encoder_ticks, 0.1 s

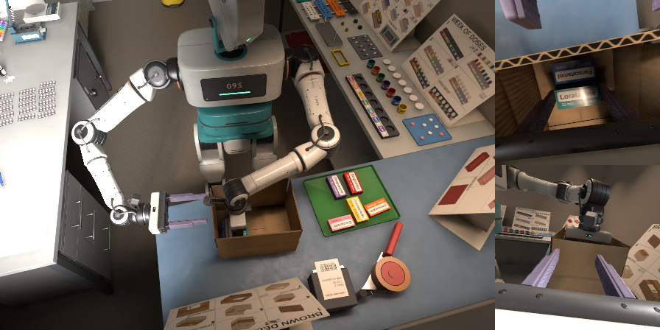R joints 43 59 -65 86 -13 65 -109, 444 -139 162, 2 100 -1, 100 -2 -1, 76. L joints 84 4 -97 75 -93 82 -19, 471 -31 47, 0 0 -100, -100 1 0, 91. Torso joints 379. Base. Camera 886 -30 1086, -54 5 -84, 11 99 -1
2541,2724,1304,3026,1897,2792,803,76,3008,2096,945,2902,987,2976,1833,91,379,0,0,2048

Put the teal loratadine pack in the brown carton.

2541,2724,1304,3026,1897,2793,803,76,2996,2096,937,2898,976,2961,1832,89,379,0,0,2048
